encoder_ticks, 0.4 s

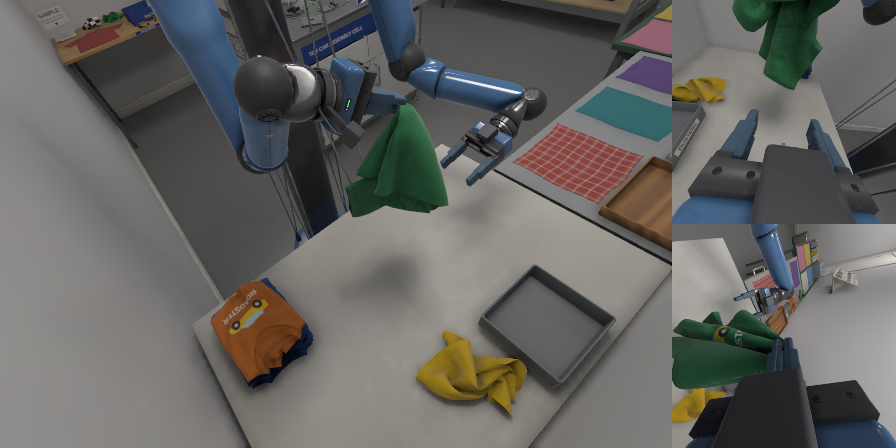R joints 5 12 133 69 -110 -128, 439 -50 486, 15 87 -47, 9 46 88, 4. L joints 17 10 76 67 -110 -101, 460 132 220, -8 -93 -35, -100 9 0, 71. Torso joints 839. Base. Camera 790 -385 796, -56 28 -78, 61 78 -16
2104,2180,3556,2833,799,592,4,2245,2166,2917,2809,800,896,71,839,0,0,2048

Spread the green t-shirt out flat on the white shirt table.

2105,2180,3556,2833,799,591,6,2261,2045,3092,2805,886,992,67,839,0,0,2048
